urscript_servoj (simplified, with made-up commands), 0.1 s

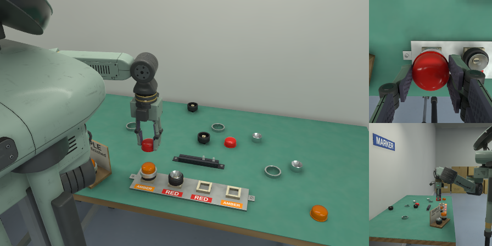R joints -71 109 71 134 64 90 -81, 543 -4 147, 0 1 -100, 26 -97 -1, 43. Torso joints 605. Base. Camera -114 -499 716, 74 41 -52, 49 -87 1
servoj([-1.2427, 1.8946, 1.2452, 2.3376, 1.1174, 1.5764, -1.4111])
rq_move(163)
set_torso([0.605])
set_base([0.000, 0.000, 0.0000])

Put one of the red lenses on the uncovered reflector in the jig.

servoj([-1.0647, 1.8905, 1.2812, 2.3225, 1.1425, 1.5563, -1.5642])
rq_move(176)
set_torso([0.604])
set_base([0.000, 0.000, 0.0001])
